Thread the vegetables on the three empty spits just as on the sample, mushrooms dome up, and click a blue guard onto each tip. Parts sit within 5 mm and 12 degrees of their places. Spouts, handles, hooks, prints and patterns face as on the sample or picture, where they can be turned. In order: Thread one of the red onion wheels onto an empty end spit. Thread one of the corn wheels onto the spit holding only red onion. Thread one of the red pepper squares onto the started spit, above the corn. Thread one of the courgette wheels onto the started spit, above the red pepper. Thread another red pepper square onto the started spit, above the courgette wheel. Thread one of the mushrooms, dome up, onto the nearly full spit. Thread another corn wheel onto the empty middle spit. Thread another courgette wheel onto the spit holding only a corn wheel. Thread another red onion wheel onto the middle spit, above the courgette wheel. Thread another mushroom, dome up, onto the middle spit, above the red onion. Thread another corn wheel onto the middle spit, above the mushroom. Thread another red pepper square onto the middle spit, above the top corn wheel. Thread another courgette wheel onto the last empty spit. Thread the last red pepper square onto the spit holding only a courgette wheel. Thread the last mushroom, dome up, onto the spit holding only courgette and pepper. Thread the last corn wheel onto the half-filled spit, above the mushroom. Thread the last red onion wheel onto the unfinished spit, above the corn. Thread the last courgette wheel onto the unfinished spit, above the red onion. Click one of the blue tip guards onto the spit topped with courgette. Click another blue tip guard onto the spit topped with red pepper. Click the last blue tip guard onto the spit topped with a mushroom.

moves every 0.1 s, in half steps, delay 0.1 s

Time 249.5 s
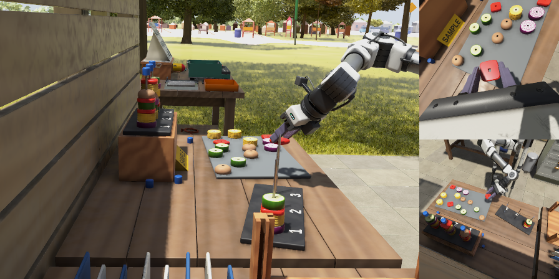C515 R552575529453571552574500567041e627517575

R490452455500486500500
R489454448500484500500
R489458444500484500500
R487462439500482500500
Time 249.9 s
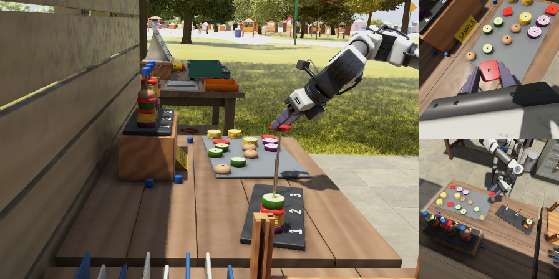C515 R550564519447571547566500575041e625513570

R485468433500482500500
R485472429500480500500
R487476425500480500500
R485478424499480502500
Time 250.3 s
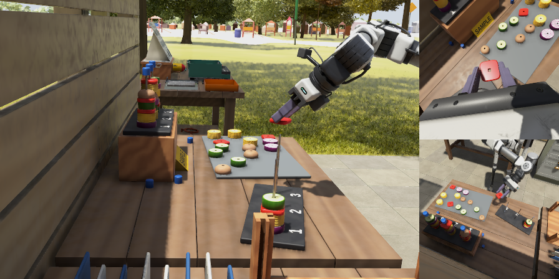C515 R547557505442571539555499583041e622510562

R483482414499478502500
R480486406500476500500
R481490400500474500500
R479492395500474500500
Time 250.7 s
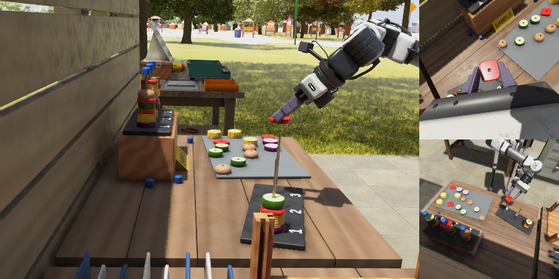C515 R544554486436571529541499591041e617511551

R477496385500474500500
R477500376499476502500
R477506376499480502500
R479508386500484500500
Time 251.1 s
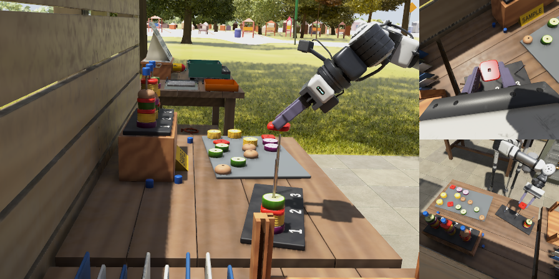C515 R539553461432571517524500597041e613513532

R483514410500490500500
R489520439
R495522469
R499518488499500502500
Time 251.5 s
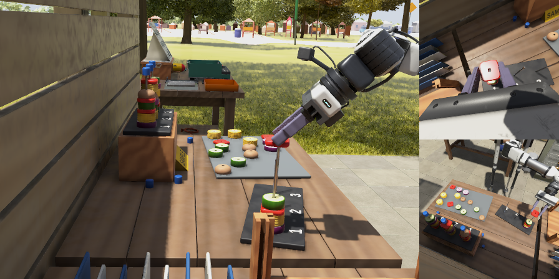C515 R536557444431571513518499598041e612517519

R498514499
R499510502
hold
hold
